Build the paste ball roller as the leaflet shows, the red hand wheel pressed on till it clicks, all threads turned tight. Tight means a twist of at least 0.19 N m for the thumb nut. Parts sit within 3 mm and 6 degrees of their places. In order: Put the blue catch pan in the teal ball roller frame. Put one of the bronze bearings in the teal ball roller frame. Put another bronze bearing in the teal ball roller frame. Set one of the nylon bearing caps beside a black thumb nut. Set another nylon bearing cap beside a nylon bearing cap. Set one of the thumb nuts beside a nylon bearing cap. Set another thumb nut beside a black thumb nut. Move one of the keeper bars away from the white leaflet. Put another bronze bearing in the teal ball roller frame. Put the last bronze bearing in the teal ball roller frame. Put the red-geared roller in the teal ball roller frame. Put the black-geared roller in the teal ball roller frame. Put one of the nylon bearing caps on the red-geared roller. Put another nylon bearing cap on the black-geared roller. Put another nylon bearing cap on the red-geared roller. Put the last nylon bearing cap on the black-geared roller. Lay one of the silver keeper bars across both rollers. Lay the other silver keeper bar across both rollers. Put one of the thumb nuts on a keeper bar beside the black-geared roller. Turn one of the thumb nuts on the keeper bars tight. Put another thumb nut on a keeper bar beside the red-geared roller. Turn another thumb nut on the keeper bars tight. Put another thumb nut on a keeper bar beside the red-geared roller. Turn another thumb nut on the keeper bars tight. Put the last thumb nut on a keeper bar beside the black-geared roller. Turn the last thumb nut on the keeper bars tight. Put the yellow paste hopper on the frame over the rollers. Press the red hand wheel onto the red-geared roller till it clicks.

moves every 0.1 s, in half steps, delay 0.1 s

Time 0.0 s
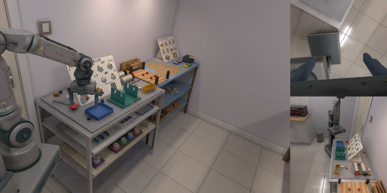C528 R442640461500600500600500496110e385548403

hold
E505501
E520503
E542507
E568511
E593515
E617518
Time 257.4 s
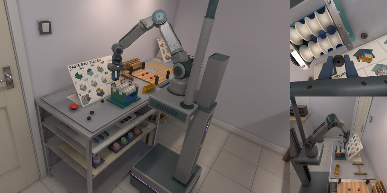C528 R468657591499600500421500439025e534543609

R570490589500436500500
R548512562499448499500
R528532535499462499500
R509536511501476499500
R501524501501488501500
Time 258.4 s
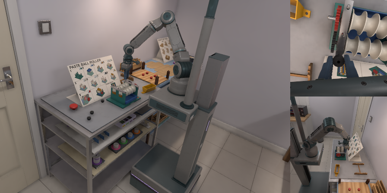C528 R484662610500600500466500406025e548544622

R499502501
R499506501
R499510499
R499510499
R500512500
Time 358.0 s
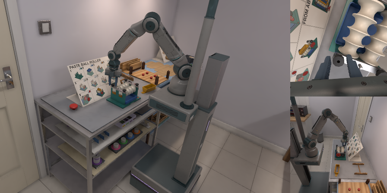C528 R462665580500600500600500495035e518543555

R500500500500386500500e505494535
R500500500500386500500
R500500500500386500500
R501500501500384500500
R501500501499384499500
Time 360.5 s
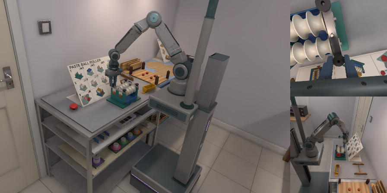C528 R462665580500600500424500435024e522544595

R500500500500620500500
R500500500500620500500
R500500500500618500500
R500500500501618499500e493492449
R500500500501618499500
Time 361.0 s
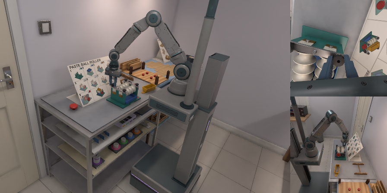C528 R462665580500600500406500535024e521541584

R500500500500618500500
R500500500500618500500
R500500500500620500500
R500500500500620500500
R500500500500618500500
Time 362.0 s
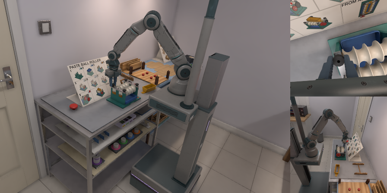C528 R463665580500600500579500561024e518541562

R500500500500620500500
R500500500500618500500e493514452
R500500500500618500500
R500500500500618500500
R500500500500614500500
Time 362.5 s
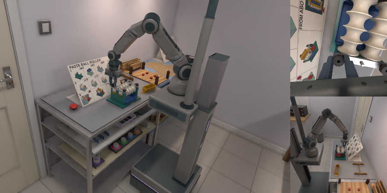C528 R463665580500600500592500460024e517544551

R500500500500596500500
R500500500500576500500
R500500500500566500500
R500500500500564500500
R500500500500564500500
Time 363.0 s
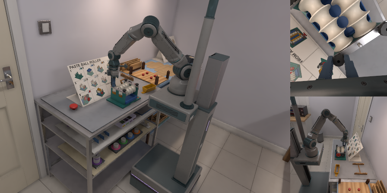C528 R463665580500600500534500406024e515548542

R500500500500566500500
R500500500500566500500
R500500500500560500500
R500500500500538500500e497514480
hold
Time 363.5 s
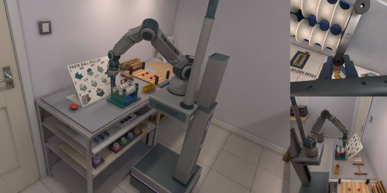C528 R462665580500600500479500402024e515551537

hold
R501500499500504500511
hold
hold
R500486503500500500500
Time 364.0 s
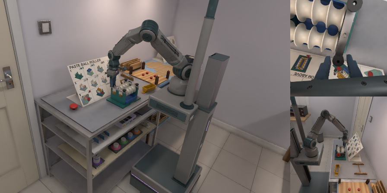C528 R462665580500600500472500404035e514552535

R500462503500498500500
R520450516499488501500
R551454540497474503537
R578472563496464504500
R593490577495462506500
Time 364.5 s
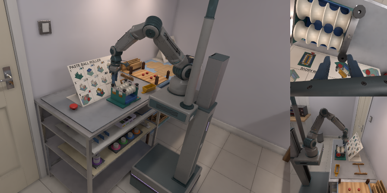C528 R467657583499600499481499402052e520545538

R600504581495462506500
R601508582497464506500
R601508582497464506500
R600506581497462506500
R600506581497462506500
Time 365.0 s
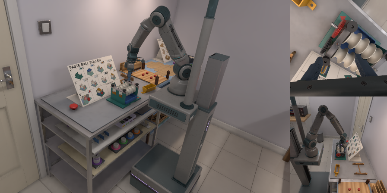C528 R492657603494600494514495401072e530533560

R600506581499462507500
R600508581497462509500
R601508582497464509500e523498577
R597518578499462507500
R588534570500462508500
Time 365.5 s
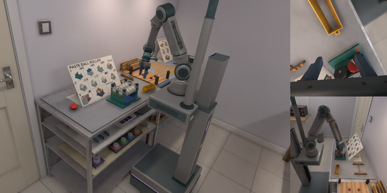C528 R518659624490599489546495411072e538530581

R568554556500464508500
R546572538500468508500
R525576521500474506500
R510568507502482504500
R503544500500488503500
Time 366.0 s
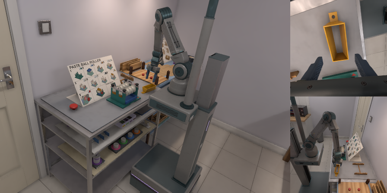C528 R534673636487598485570499429072e537538604

hold
R499502499
hold
hold
R499516501
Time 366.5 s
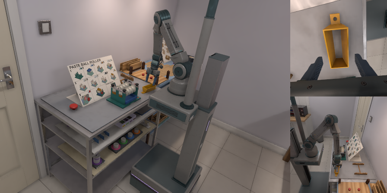C528 R534679636486598484574499432072e536542610

R500538500
R500550500
R499544499
R499528499
hold
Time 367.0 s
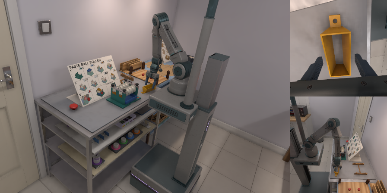C528 R534688636486598484574499432072e535548616

R501502501
R501500501500500500496
R500500500
R500500500500500500496
hold
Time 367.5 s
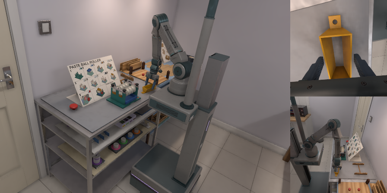C528 R534689636486598484574499432068e535549618

R500500500500502500496
hold
R500500500500500500496
hold
R500500500500500500496
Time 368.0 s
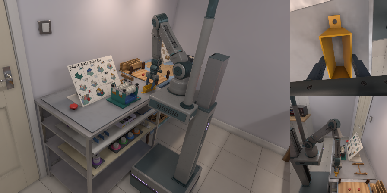C528 R534689636486598484573499432056e535549618

hold
hold
R500490500500500500496
R500476500500500500496
R500466500500500500505
R501464499
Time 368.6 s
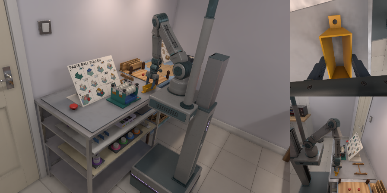C528 R534687636486598484573499432055e535547616

R500472500
R500486500
hold
hold
R500478500
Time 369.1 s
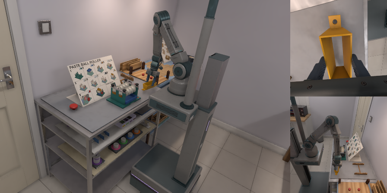C528 R534682636486598484573499432055e536543612

R500450500501498501500
R499414499503496500500
R494394492500496500500e530440410
R477388475499496499500e538440401
R456400456499494499500
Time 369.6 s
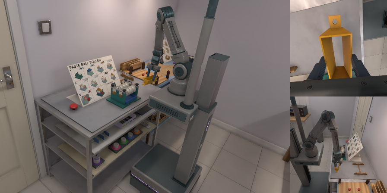C528 R533666636486598485574500433055e541534599

R436428434500494500500
R423458419500494500500
R414478410
R410486409500496500500
R410490409500496500500
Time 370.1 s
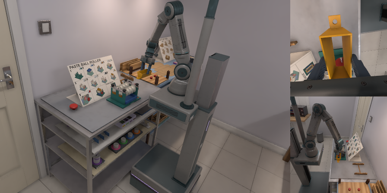C528 R517650619488598484578500437055e550524579

R410490409499494501500
R411490411
R413490412499496501500
R423494422500496500500
R436504434500496500500
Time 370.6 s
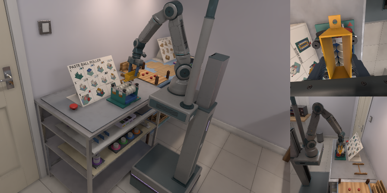C528 R494647596488598484580500440055e547524569

R461522460
R482536481499498501500e462518491
R496532496
R499520499
R501510501
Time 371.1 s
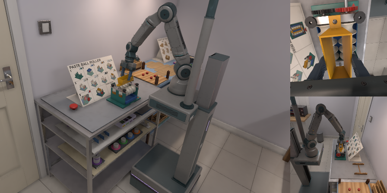C528 R484653586489598483581500442055e538528565

R501506501
hold
hold
hold
R500502500
R500506500
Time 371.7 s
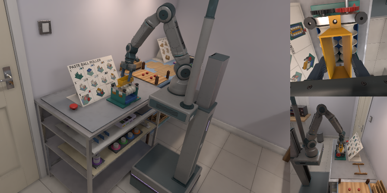C528 R484654586488598483581500442055e537528565

R500510500
R501512501
R501512501
R500510500
R500510500
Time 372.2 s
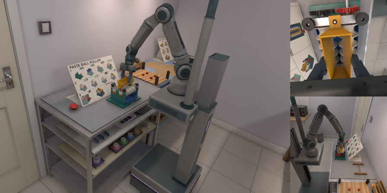C528 R484657586488598483581500442055e535529566

R500512500
R500512500
R500508500
hold
hold
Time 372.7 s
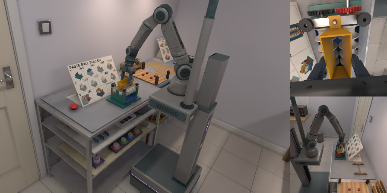C528 R484659586488598483581500442055e533531566

R500500500500500500513
hold
hold
hold
R500488503
R500464503501498501500
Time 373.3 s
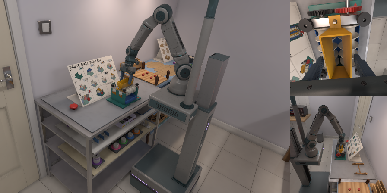C528 R484659586488598483581500442068e533531566

R489442495509490503500
R465432478520478505500
R437450462529468508503
R409490447531464508500
R394524438530466506500
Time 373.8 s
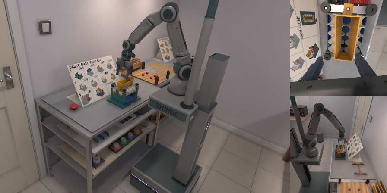C528 R475647581486599496590511457071e541527560

R388538432528466505500
R389536431530466503500
R391536432531468502500
R391536432530468501500
R391536432530468501500
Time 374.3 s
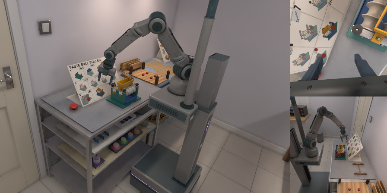C528 R446655564482597517597520490071e524540540

R391536435531468499500
R391536435531468496500
R389538434532470495500
R391538435532470495500
R402546440532470492500
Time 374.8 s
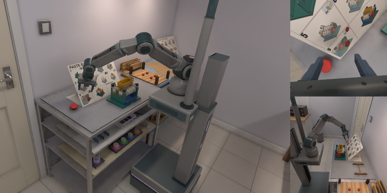C528 R418664547477590538596515523071e510567522

R419560454529472492500
R445570473524478492500
R473568488520484494500
R492552500511490497500
R499526501
